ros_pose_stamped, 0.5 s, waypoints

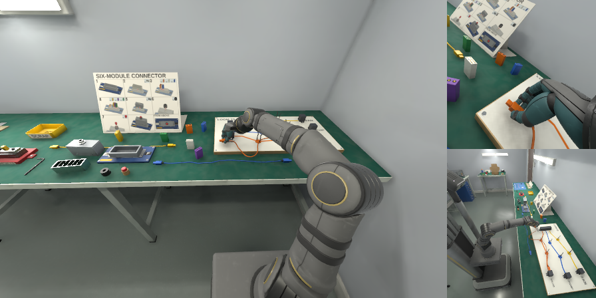R 565 132 51, -1 32 -95, 97 23 7, 11, tips 13 28 104, 17 51 105, 3 51 105. Base. Camera 24 156 474, 75 -2 -66, -3 -100 0
pose: {position: {x: 0.5646, y: 0.1324, z: 0.0513}, orientation: {x: -0.607, y: -0.778, z: -0.123, w: 0.102}}
gripper: {position: 0.0107}
thumb: {thumb_x: 0.0128, thumb_y: 0.0281, thumb_z: 0.1040}
index: {index_x: 0.0173, index_y: 0.0514, index_z: 0.1048}
middle: {middle_x: 0.0030, middle_y: 0.0513, middle_z: 0.1047}
base: {forward: 0.0000, left: 0.0000, turn_left: 0.000}

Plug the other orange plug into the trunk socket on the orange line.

pose: {position: {x: 0.5739, y: 0.1131, z: 0.0762}, orientation: {x: -0.777, y: -0.543, z: -0.286, w: 0.143}}
gripper: {position: 0.0000}
thumb: {thumb_x: 0.0147, thumb_y: 0.0475, thumb_z: 0.0963}
index: {index_x: 0.0169, index_y: 0.0394, index_z: 0.1002}
middle: {middle_x: 0.0034, middle_y: 0.0445, middle_z: 0.1020}
base: {forward: 0.0000, left: 0.0001, turn_left: 0.001}
